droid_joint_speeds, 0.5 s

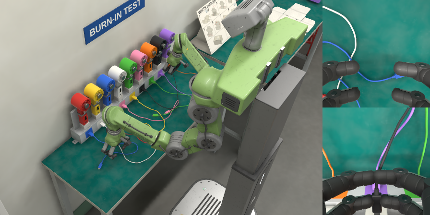R joints 12 12 19 82 140 124 35, 579 -292 94, 24 0 -97, -2 100 -1, 0, tips 18 -7 127, 18 4 127, -18 12 132, -18 -11 132. L joints 22 -15 49 82 113 156 1, 427 338 110, 0 0 -100, 0 100 0, 38, tips 18 27 131, 18 -27 131, -18 -27 130, -18 27 130. Torso joints 757. Base. Camera -344 1065 1531, 40 -55 -73, -79 -61 3

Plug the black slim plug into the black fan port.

[-0.03, 0.26, -0.10, -0.25, 0.06, -0.13, 0.13, 0.96, 0.000, -0.035, 0.021, 0.000, 0.047, 0.033, 0.000, 0.046, 0.040, 0.000, -0.046, 0.040, 0.00, 0.00, 0.00, 0.00, 0.00, 0.00, 0.00, 0.70, 0.000, 0.000, 0.000, 0.000, 0.000, 0.000, 0.000, 0.000, 0.000, 0.000, 0.000, 0.000, 0.000, 0.000, 0.000, 0.000]
